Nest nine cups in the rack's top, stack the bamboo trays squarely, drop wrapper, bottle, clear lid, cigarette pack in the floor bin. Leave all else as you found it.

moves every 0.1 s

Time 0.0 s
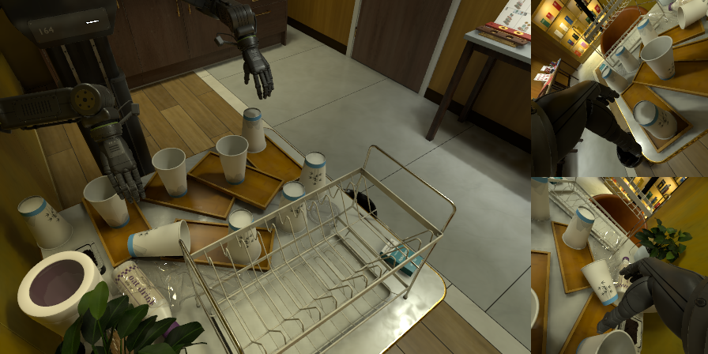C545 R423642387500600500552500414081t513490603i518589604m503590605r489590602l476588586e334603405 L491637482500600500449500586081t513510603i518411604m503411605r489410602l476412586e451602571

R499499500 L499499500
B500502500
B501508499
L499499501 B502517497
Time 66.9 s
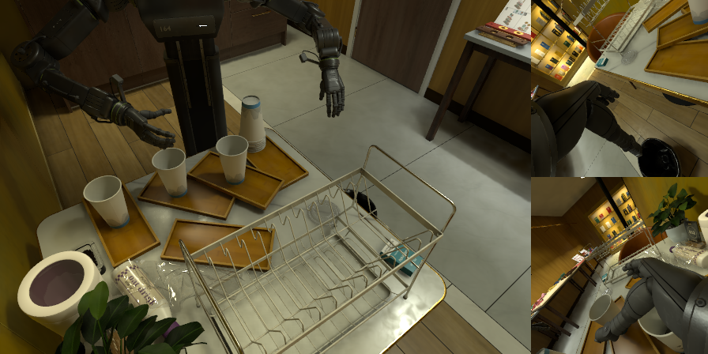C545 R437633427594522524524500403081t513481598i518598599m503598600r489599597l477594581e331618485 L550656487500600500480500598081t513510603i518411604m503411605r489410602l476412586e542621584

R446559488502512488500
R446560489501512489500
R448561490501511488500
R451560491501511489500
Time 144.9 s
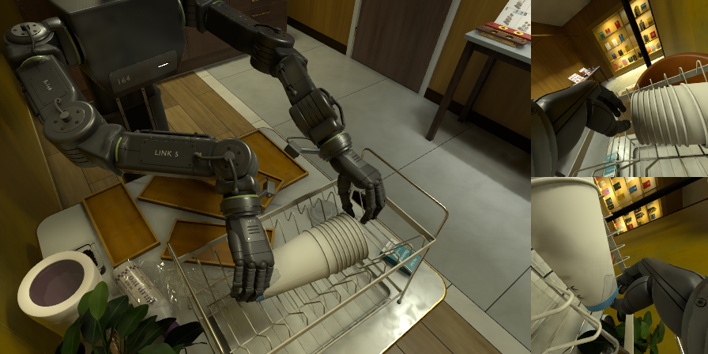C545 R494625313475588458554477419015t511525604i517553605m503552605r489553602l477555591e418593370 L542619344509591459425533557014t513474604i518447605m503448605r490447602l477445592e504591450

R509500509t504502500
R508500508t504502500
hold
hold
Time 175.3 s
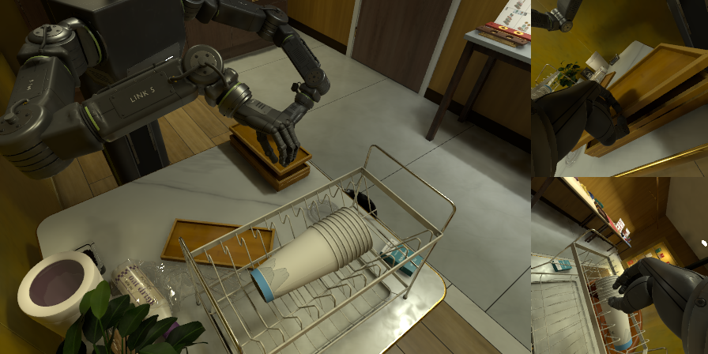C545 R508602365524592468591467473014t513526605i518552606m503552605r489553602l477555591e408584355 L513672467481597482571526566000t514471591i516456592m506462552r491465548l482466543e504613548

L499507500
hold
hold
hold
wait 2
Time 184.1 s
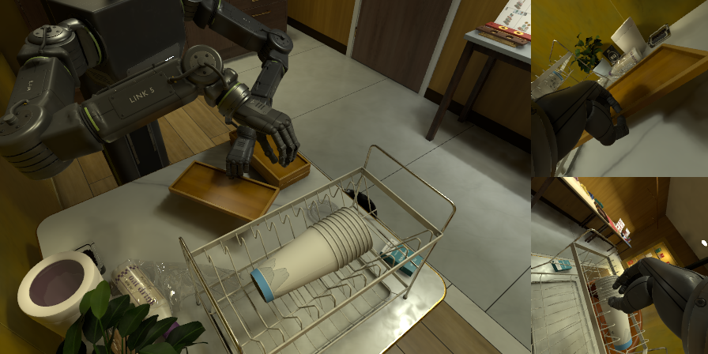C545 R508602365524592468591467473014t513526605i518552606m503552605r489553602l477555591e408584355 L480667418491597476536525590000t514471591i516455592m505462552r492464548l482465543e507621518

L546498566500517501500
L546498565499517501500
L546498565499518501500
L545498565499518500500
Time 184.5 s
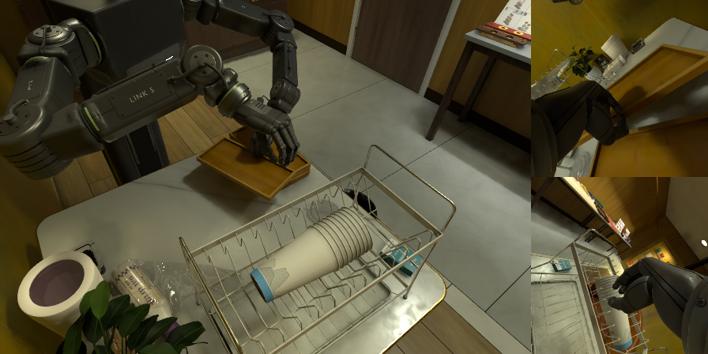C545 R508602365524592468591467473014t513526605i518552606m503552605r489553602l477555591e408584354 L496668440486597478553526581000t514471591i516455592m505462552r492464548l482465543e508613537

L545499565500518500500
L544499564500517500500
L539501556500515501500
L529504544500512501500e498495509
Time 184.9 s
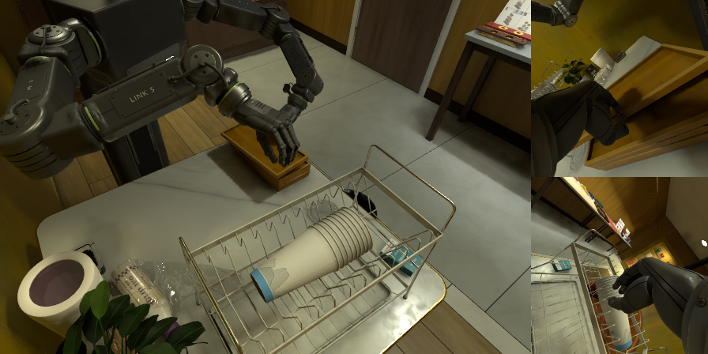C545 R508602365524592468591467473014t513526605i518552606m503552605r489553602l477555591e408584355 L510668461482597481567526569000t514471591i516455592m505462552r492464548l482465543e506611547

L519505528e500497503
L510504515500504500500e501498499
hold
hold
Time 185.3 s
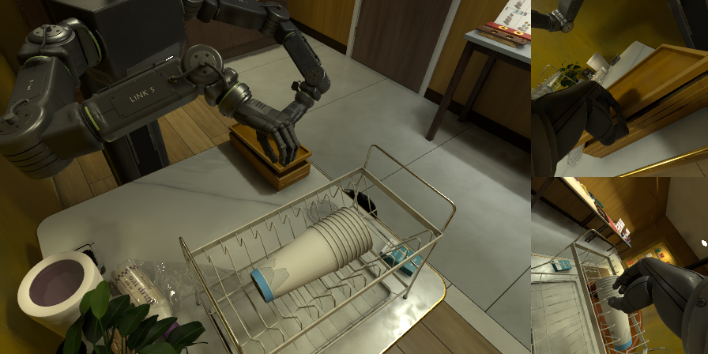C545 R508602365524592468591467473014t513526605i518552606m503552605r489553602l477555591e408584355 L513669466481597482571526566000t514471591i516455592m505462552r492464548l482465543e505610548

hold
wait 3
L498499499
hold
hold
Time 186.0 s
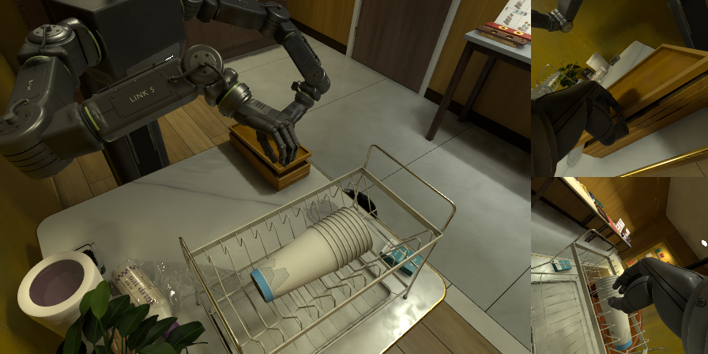C545 R508602365524592468591467473014t513526605i518552606m503552605r489553602l477555591e408584355 L513670466481597482571526566000t514471591i516455592m505462552r492464548l482465543e505610548

hold
hold
L500507498501501503500
L501514496503501505500
L501513497t505482488r499499499
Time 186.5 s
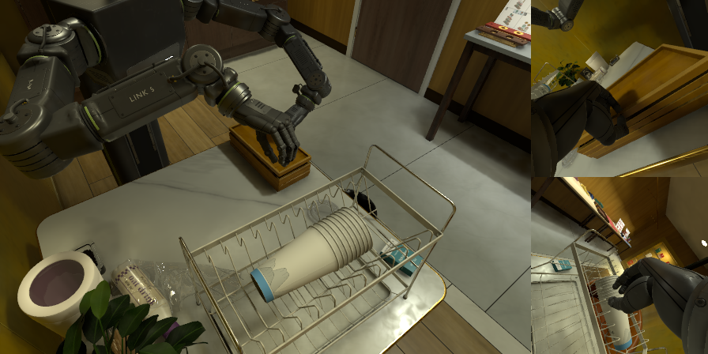C545 R508602365524592468591467473014t513526605i518552606m503552605r489553602l477555591e408584355 L514673465478596484570527566000t514471591i516455592m505462552r492464548l482465543e506611546

hold
L499501500
hold
hold
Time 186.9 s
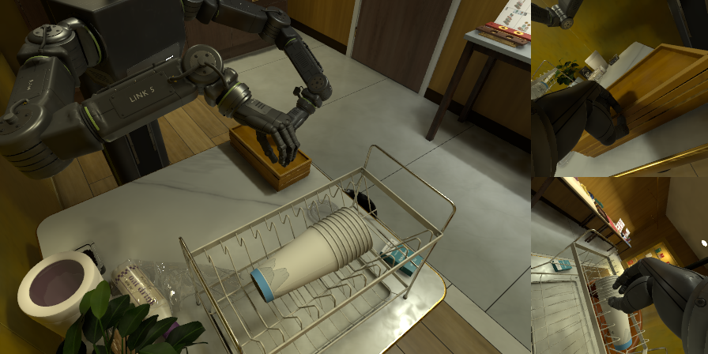C545 R508602365524592468591467473014t513526605i518552606m503552605r489553602l477555591e408584354 L514674465477596485570527566000t514471591i516455592m505462552r491464547l482465543e506613544

hold
Lt502490495i502509494
Lt500501500i500501500
L499498501i500499500
L499495501t500502500i500498500
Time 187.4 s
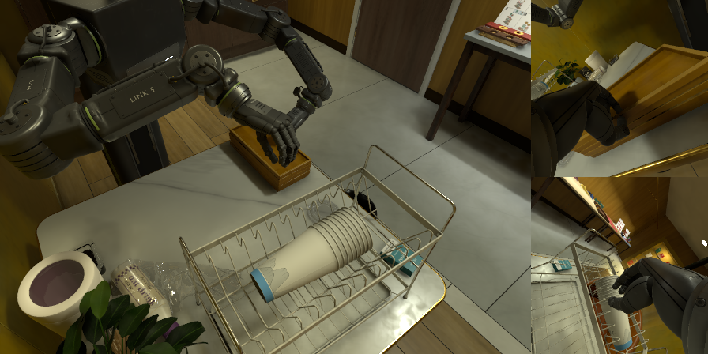C545 R508602365524592468591467473014t513526605i518552606m503552605r489553602l477555591e408584355 L514674465477596485570527566001t514472591i516455593m505462552r491464547l482465543e506613544

L499487501t500502500i500498500
L500476500t500503500i499497500
L500464500t500507500i499490499m500501504r500502502l500500502
L499457500t500510500i499486499m500502506r500501503l500501503
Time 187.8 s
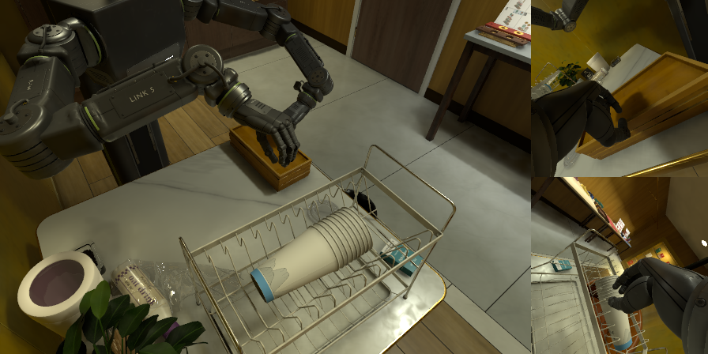C545 R508602365524592468591467473014t513526605i518552606m503552605r489553602l477555591e408584355 L514667465477596485570527566008t514476591i515450592m505462553r491464547l482465543e506610546

L499460501t500507499i499489499m500501506r500501505l501503503
L499468501t500502500m500500505l501501504
L499481500m500500504l500500503
Lr500500502l500500502
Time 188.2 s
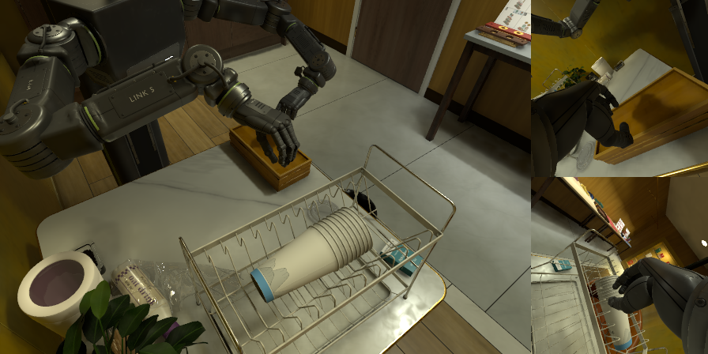C545 R508602365524592468591467473014t513526605i518552606m503552605r489553602l477555591e408584355 L514655465477596485570527566018t514482591i514439591m505464561r491465552l482467548e507606549

hold
Lr500500502l501500501
Ll501500501
hold
Lr500501501l500500501 B500501498
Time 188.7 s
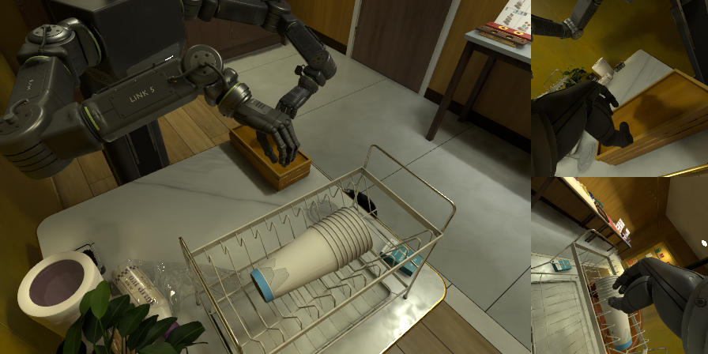C545 R508602365524592468591467473014t513526604i518552606m503552605r489553602l477555591e408584355 L514655465477596485570527566018t514482591i514439591m505464562r491465555l482467550e507606548

B500503492
B499506482
B499510472
L499499501 B499514464
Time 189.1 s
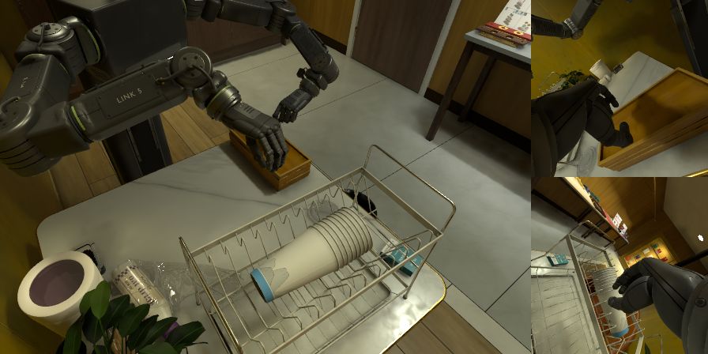C545 R501602361522592467589467467014t513526605i518552606m503552605r489553602l477555591e402584356 L514655461476596486574527561018t514482591i514439591m505464562r491466555l482467550e511606545

B499517456
B499519448
B500522440
B500524434
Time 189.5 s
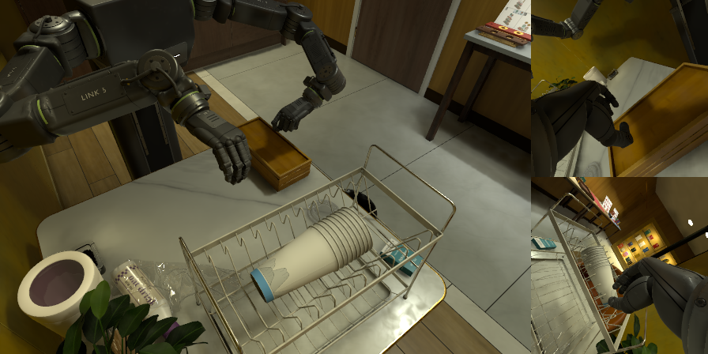C545 R485602353516592464582467453014t513526605i518552606m503552605r489553602l477555591e388584364 L513655449474596490583527548018t514482591i514439591m505464562r491466555l482467550e524606534

B499526429
B499528425
B499529422
B500530420
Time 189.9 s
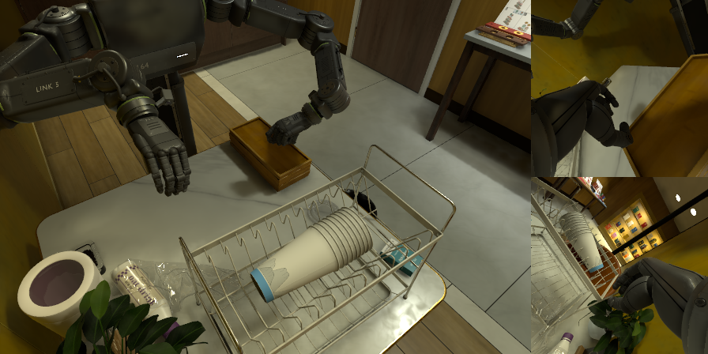C545 R460602347507592461569467436014t513526605i518552606m503552605r489553602l477555591e368584379 L509655434473596497592527528018t514482591i514439591m505464562r491466555l482467550e539606515

B500530419
B500530418
B499529419
B499529422
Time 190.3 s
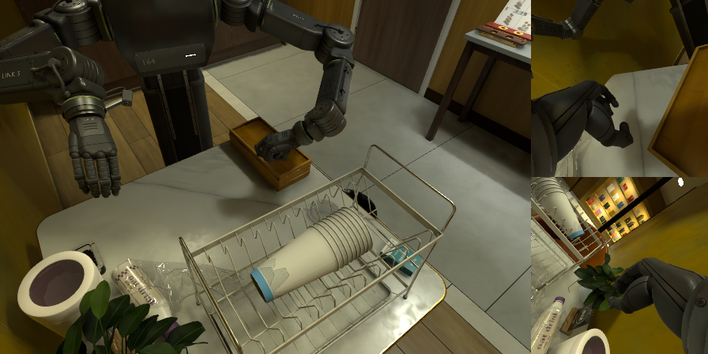C545 R432602347498592461552467421014t513526605i518552606m503552605r489553602l477555591e351584401 L502655419473596503596527505018t514482591i514439591m505464562r491466555l482467550e549606490

B499528426
B499526430
B500523436
B500521442
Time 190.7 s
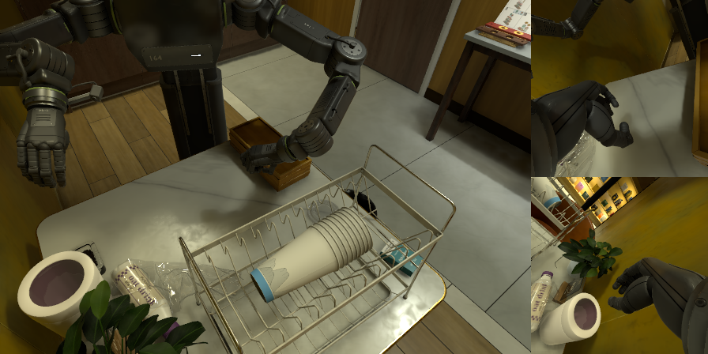C545 R410602352490592462534467412014t513526604i518552606m503552605r489553602l477555591e341584422 L493655409474596509595527485018t514482591i514439591m505464562r491466555l482467550e554606468

B499519449
B499516457
B499513465
B499509474
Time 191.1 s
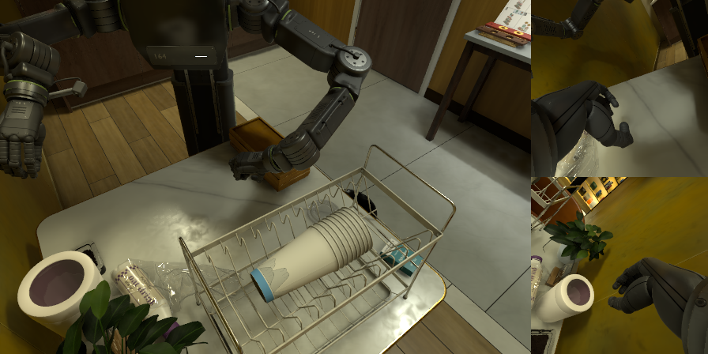C545 R397602357485592463523467408014t513526605i518552606m503552605r489553602l477555591e337584436 L486655403475596512593527474018t514482591i514439591m505464562r491466555l482467550e554606453

B499506484
B500503493
hold
hold
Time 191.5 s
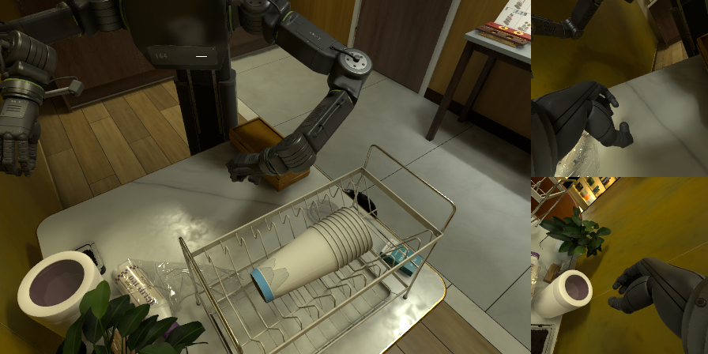C545 R395602358484592464521467408014t513526605i518552606m503552605r489553602l477555591e336584440 L485655402475596512592527472018t514482591i514439591m505464562r491466555l482467550e554606450

hold
R500503502e501505499 L500503501e499505499
R500511501e501513499 L500511501e499513499
R500521501e501521499 L500521501e499522499
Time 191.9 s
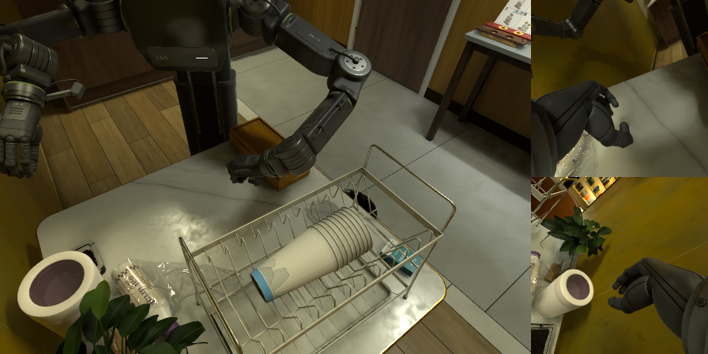C545 R395604358484592464521467408014t513526605i518552606m503552605r489553602l477555591e336586440 L485657402475596512592527472018t514482591i514439591m505464562r491466555l482467550e554607450

R499528501e500527500 L499528501e498528499
R499530501e500529500 L499531501e498529499
R499529501e500528500 L500529501e498527499
R500525501e501525499 L500525501e499525499
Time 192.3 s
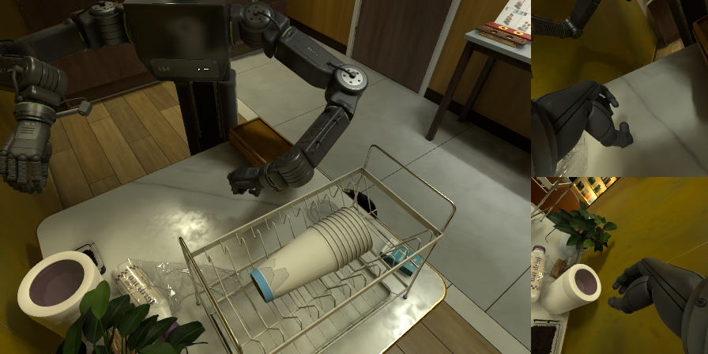C545 R395615358484592464521467408014t513526605i518552606m503552605r489553602l477555591e336595440 L485667402475596513592527472018t514482591i514439591m505464562r491466555l482467550e554616450

R500518501e501522499 L500517501e500522499
hold
hold
R500499502
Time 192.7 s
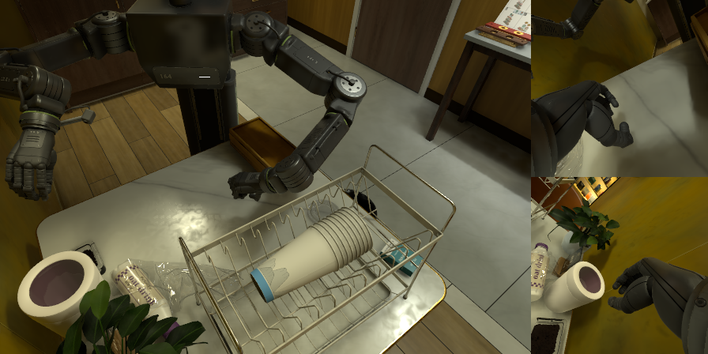C545 R395618358484592464521467408014t513526605i518552606m503552605r489553602l477555591e336600440 L485671402475596512592527472018t514482591i514439591m505464562r491466555l482467550e554622450

hold
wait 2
Lt500501500i500499501
Lt500507506i499490504m500498508r500500503
Lt500521511i500473505m499484526r499496520l501502508
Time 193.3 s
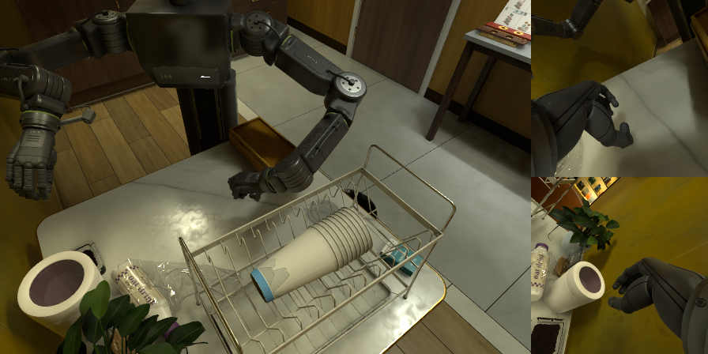C545 R395618358484592464521467408014t513526605i518552606m503552605r489553602l477555591e336600440 L485671402475596512592527472022t514484593i514436593m505464564r491466556l482467550e554622450

Lt500535506i503460499m498450533r498468540l498488530
Lt499540493i505464494m499432519r496438533l494454535
Lt499528488i504479493m500448503r499430509l492432512
Lm500475495l494445492
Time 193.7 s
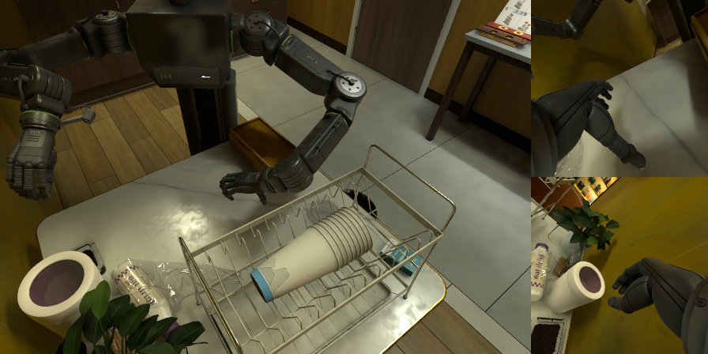C545 R395618358484592464521467408014t513526605i518552606m503552605r489553602l477555591e336600440 L485671402475596512592527472081t513526595i517392591m503400596r488409597l476425588e554622450

Lm500489495l498472484
Lt500502498m500494497r501494496l500490490
R502502500500499500500t500496500i500505500m500504500r500504500l500504500 Lr500497498l500495494
R509508499502497499500t500490500i500510500m500510500r500510500l500510500
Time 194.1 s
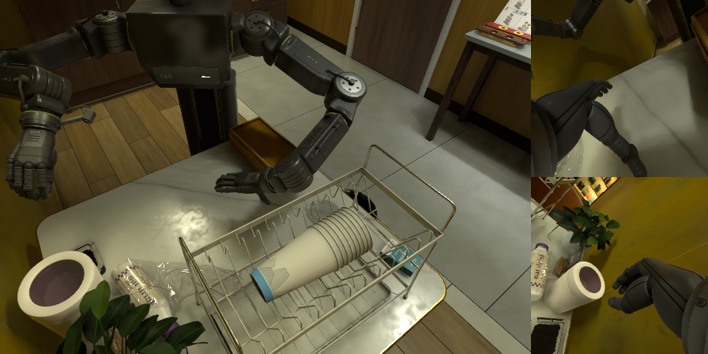C545 R395618358484592464522467408016t513525605i518553606m503553605r489554602l477556591e336601440 L485671402475596512592527472081t513531589i518390590m503389591r490390588l475396572e554622450

R519518498504493498500t500486500i500515500m500515500r500511500l500513500
R531529496506489497500t500483500i500517500m500517500r500513500l500516500
R540538495508486496500r500512500
R546544494509484496500
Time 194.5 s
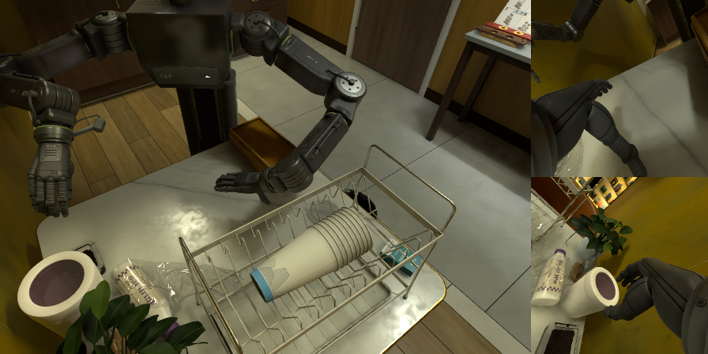C545 R404627356491594468531473409052t513507605i518572606m503572605r489570602l476575592e340604436 L485671402475596512592527472081t513531589i518390590m503389591r489389588l474395570e554622450

R549546494510483496500
R550547493510482497500e533516480
R551548493511482498500
R551548493511482499500
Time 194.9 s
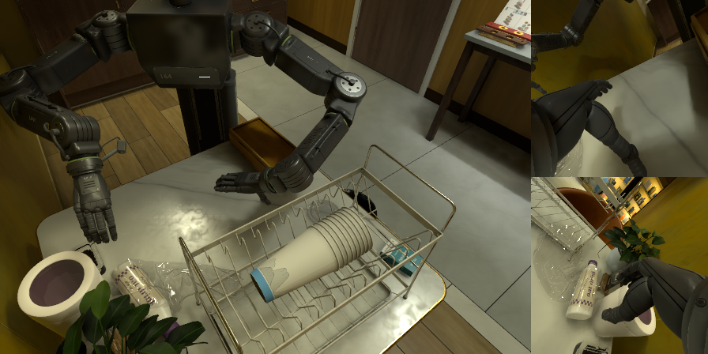C545 R421643354499598480548483414057t513505605i518574606m503574605r489574602l477576592e351610430 L485671402475596512592527472081t513531589i518390590m503389591r489389588l474395570e554622450

R551548493511483500500
R551547493510483500500
R550548494509484501500
R547547494508485502500
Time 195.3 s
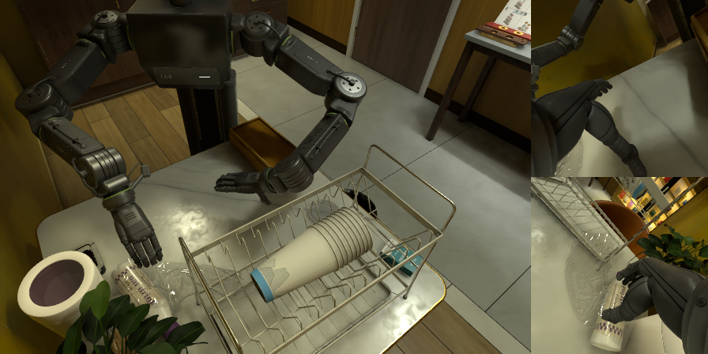C545 R439660352501600493565494424057t513505605i518574606m503574605r489574602l477576592e368616423 L485671402475596512592527472081t513531589i518390590m503389591r489389588l474395570e554622450

R540545496507488502500
R526539497505492501500
R513530500
R503518500500498500500
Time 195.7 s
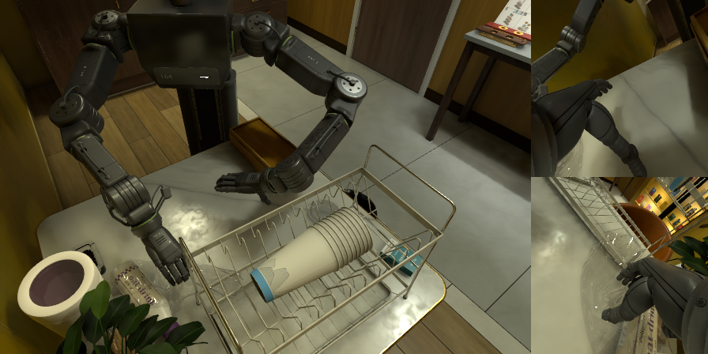C545 R450674350500600501573500432057t513505605i518574606m503574605r489574602l477576592e384621422 L485671402475596512592527472081t513531589i518390590m503389591r489389588l474395570e554622450

hold
hold
hold
hold
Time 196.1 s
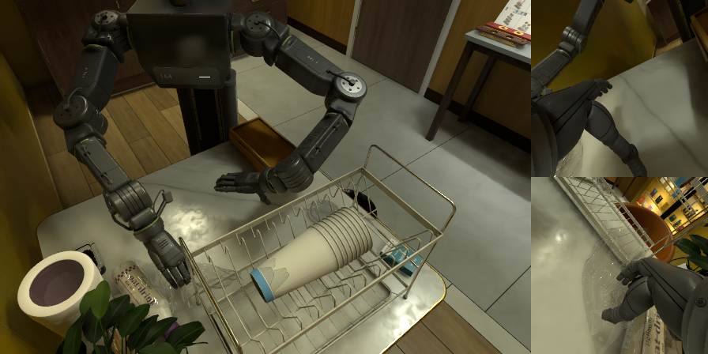C545 R450676350500600500574500432057t513505605i518574606m503574605r489574602l477575592e386622422 L485671402475596512592527472081t513531589i518390590m503389591r489389588l474395570e554622450

hold
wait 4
L499487500499491500500t500496504i500505504m500505504r500505504l501504505
L499477497499482499500t500490508i500510508m500511508r500510508l502508509
L497477487498470499500t500489508i500512509m500513509r500512509l502510510
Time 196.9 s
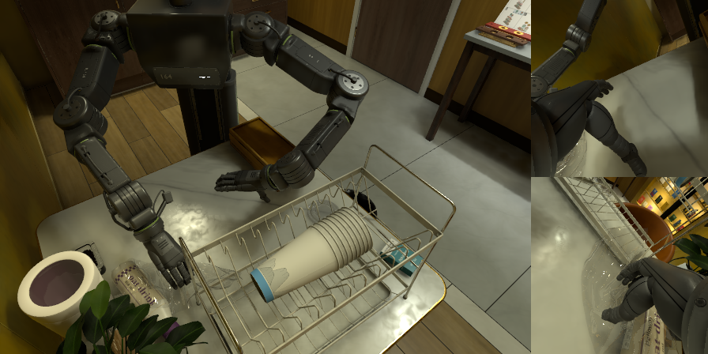C545 R450677350500600500574500432057t513505605i518574606m503574605r489574602l477575592e385622422 L485668402475596510594527480081t513527593i518395594m503394595r489394592l475398574e556620452

L494487473498462499500t500492505i500513508m500512508r500512508l501511509
R498499501 L490506458498458499500t500495503i500513508m500512507r500513507l501511508
L488521446498456499500t500496502i500512505m500512504r500512505l500510507e492504489
L488531440498456499500t500495503i500511503m500512502r500512502l500509506e485507480
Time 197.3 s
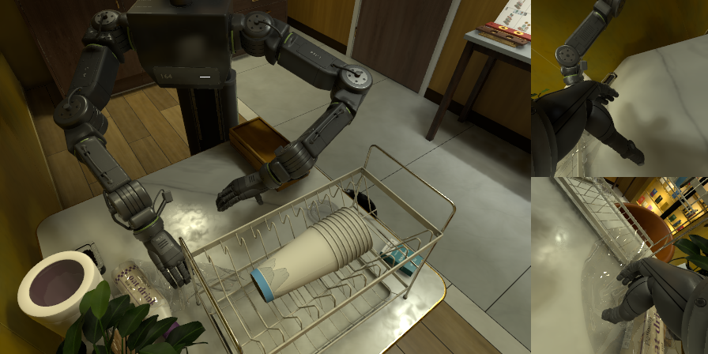C545 R450676350500600500574500432057t513505605i518574606m503574605r489574602l477575592e385623422 L483668389476597497594524524081t513518599i518411604m503410605r489410602l476412586e557619453

R499500501 L491533441497459498500t500494503i500508501m500511500r500511501l500507504e481507476
R499505502 L497530451497470499500t500493503i500510500m500512500r500512500l501507503e481508478
R499511503 L503524463497483499500t500491503i500513500m500512500r500512500l501510503
R499517503 L508515473498492500500t500489502i500513500m500512500r500512500l500510502
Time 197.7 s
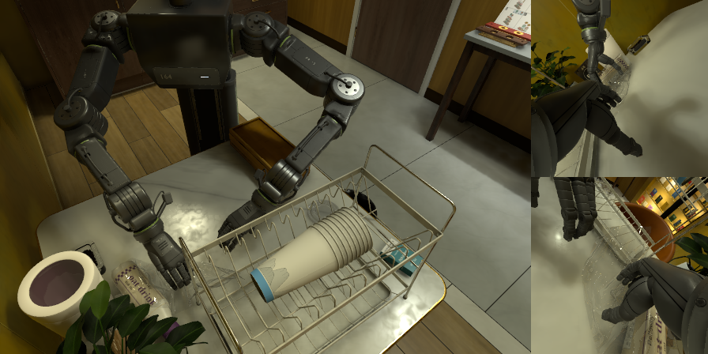C545 R450678350500600500574500432057t513505605i518574606m503574605r489574602l477575592e386623423 L481678371480597487578524557071t513509603i518425605m503426605r490425602l477423591e552621446

R500519502 L511508478t500491501i500513500m500512500r500512500l500511501
R500519502 L511502481t500489500i500512500m500512500r500512500l500512500
R500516502 L510500484t500488500i500511500m500511500r500511500l500512500
R499511502 L506499490500500499500t500488500i500504500m500505500r500505500l500505500
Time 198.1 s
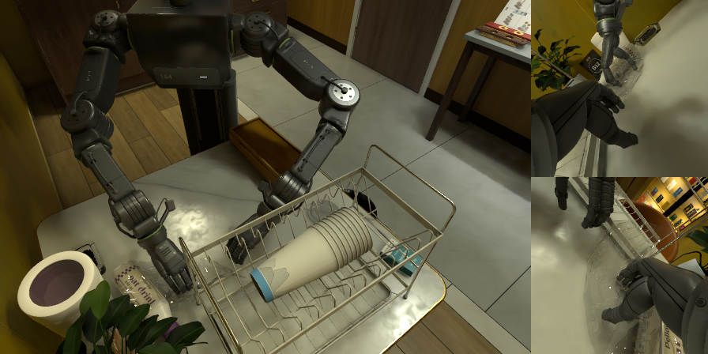C545 R450685350500600500574500432057t513505605i518574606m503574605r489574602l477575592e388626424 L485680363480597485577525559042t513495604i518441605m503441605r490441602l477439592e549624444

Lt500487500i500503500m500503500r500503500l500504500
Lt500488500l500502500
Lt500495500i500500501m500501500
Lt500493499i500505499m500503499
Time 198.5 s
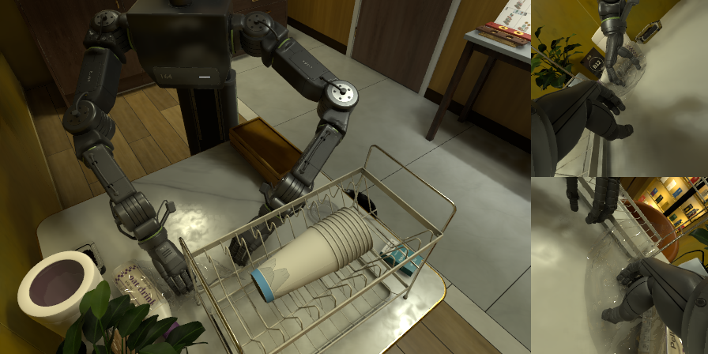C545 R450686350500600500574500432057t513505605i518574606m503574605r489574602l477575592e388627424 L486680362481597486577524559026t513482605i518444605m504444605r490443602l477442592e548624443

Ri500499500 Lt501482495i500511497m500506498
Rm501500501 Lt502472489i499516494m500508497
Rt499500500 Lt503475490i499512495m500506498
L499500500t499512505i500490503m500495502
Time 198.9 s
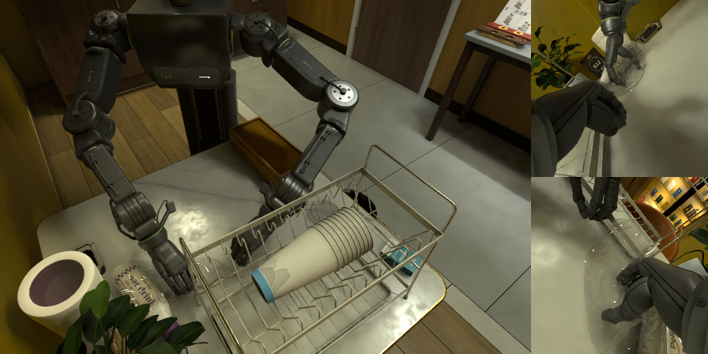C545 R450686350500600500574500432057t513505605i518573606m504574605r489574602l477575592e388627424 L486680362481597485577524559000t514461598i517455602m504451602r490444602l477442592e548624443

hold
hold
hold
L499499501t500502500
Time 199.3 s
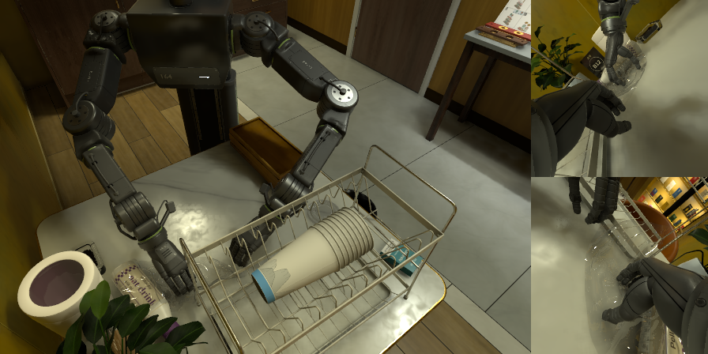C545 R450686350500600499574499432056t512505605i518573606m504574605r489574602l477575592e388627424 L486680362481597485577524559019t513477605i517445605m503445605r490444602l477442592e548624443

Rt500505500i500496500m500495500r500495500l500495500
hold
Ri500496500m500495500r500495500l500496500
Rt501504500i500495500m500495500r500495500l500496500
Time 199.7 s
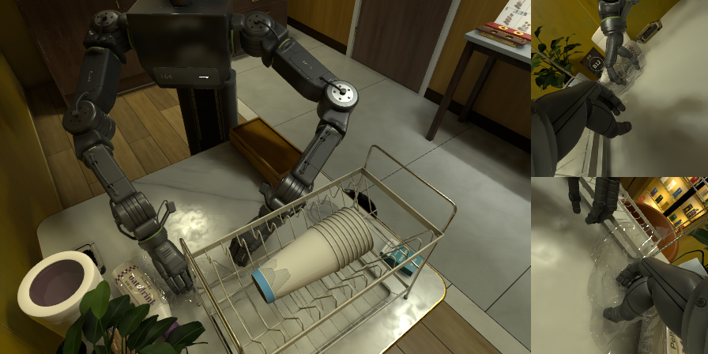C545 R450686350500600500574500432049t512508605i518570605m504570605r489569602l477570592e388627424 L486680362481597485577524559020t513477605i517445605m503445605r490444602l477442592e548624443

Rt501504500m500495500r500495500l500495500
Rt500505500i500495500m500495500r500495500
Rt500505500i500495500m500495500r500495500l500496500
Ri500495500m500495500r500494500l500495500
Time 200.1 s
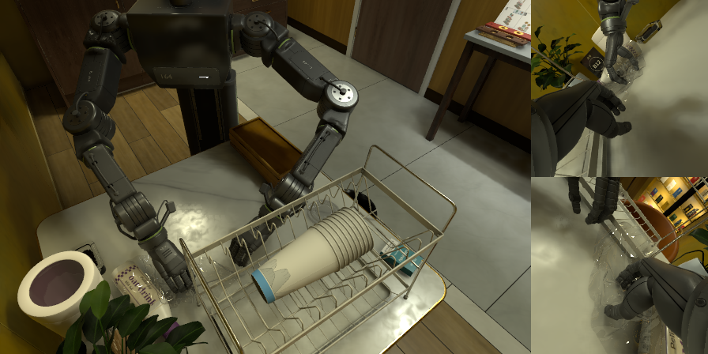C545 R450686350500600500574500432040t512512605i518566606m504564605r489562602l477565592e389627424 L486680362481597485577524559020t513477604i517445605m503445605r490444602l477442592e548624443

Rt500504500i500494500m500495500r500494500l500495500
Rt500505500i500494500m500495500r500494500l500495500
Rt500505500i500494500m500495500r500494500l500495500
Rt500505500i500494500m500495500r500494500l500495500
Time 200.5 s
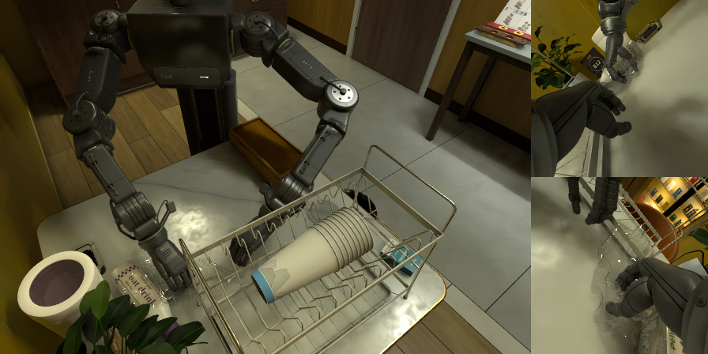C545 R450686350500600500574499432030t512517605i518562606m504558605r489555602l477558592e389627424 L486680362481597485577524559020t513477604i517445605m503445605r490444602l477442592e548624443

Rt500505500i500493499m500495500r500494500l500495500
Rt500505500i500492499m500495500r500494500l500495500
Rt500505500m499495500r500494500l500495500
Rt500506500i499495500m499495500r500494500l500495500
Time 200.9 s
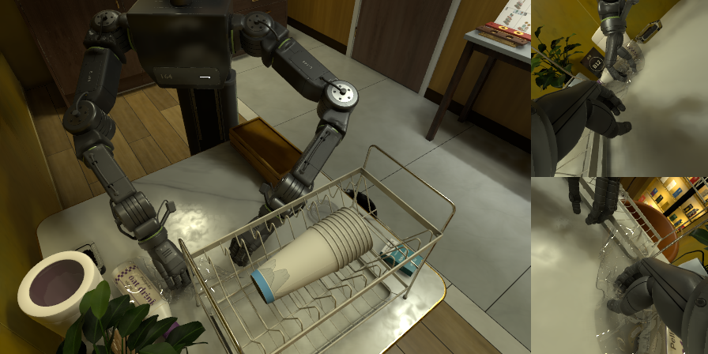C545 R450686350500600500574500432020t513522605i518555605m504552605r489547603l477552592e389627424 L486680362481597485577524559020t513477604i517445605m503445605r490444602l477442592e548624443

Rt500506500i499495500m500495500r500494500l500495500
Rt500507500i500495500m500495500r500494499l500495500
Rt500507500i500494500m500495500r500495499l500494500
Rt500508499i500495500m500494500l500494500
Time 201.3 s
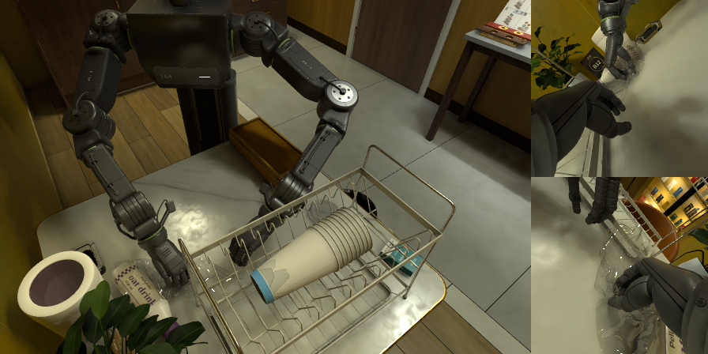C545 R450685350500600500574500432009t513526606i518549606m503546606r489540602l477545592e389627424 L486680362481597485577524559020t513477604i517445605m503445605r490444602l477442592e548624443

Rt500509499i500494500m500494500l500494500
Rt500509499i500494500m500494500
Rt500508499i500494499
Rt500508499i500493498
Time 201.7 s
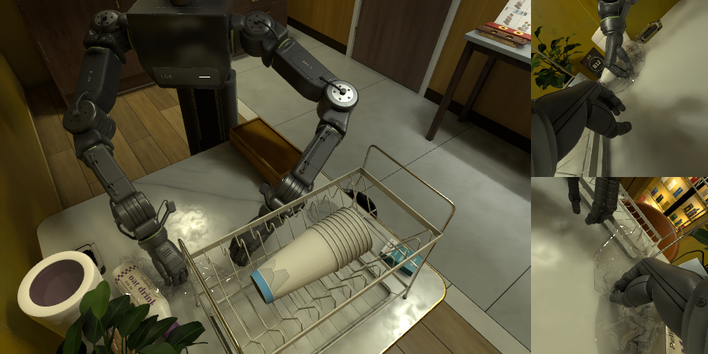C545 R450685350500600500574500432000t512532606i518544606m503540606r489539602l477540592e389627424 L486680362481597485577524559020t513477604i517445605m503445605r490444602l477442592e548624443

Rt501511496m501497498
Rt503528487i498485493m501492495
Rt506541475i497478488m502487493
Rt507544470i496475486m502486492
